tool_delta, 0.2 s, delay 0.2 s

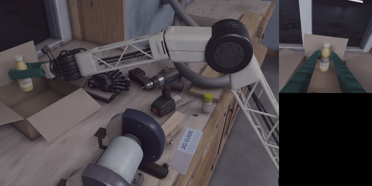R -527 628 1065, -72 39 57, 62 0 78, 53. Camera 822, 0 57 82, 100 0 0

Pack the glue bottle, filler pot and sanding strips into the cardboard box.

R476500510500500500491
